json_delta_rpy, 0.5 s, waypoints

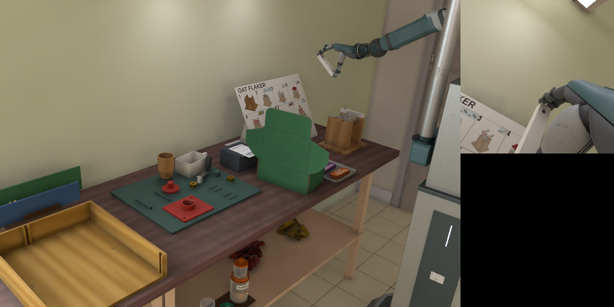R 113 684 1194, -5 58 -81, 23 80 55, 96, tips 15 -18 120, 21 111 122, 4 110 124. Base. Camera -1654 -266 1613, 71 58 -40, 65 -76 5

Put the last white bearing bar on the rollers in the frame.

{"arm": {"position": {"x": -0.6, "y": 0.0, "z": 0.1}, "rotation": {"roll": 0.0, "pitch": -0.1, "yaw": 0.0}, "thumb": {"thumb_x": -1.1, "thumb_y": 5.6, "thumb_z": 1.3}, "index": {"index_x": -0.3, "index_y": -9.3, "index_z": 3.1}, "middle": {"middle_x": 0.0, "middle_y": -4.6, "middle_z": 1.0}}, "base": {"forward": 106.5, "left": 1.1, "turn_left": 1.1}}
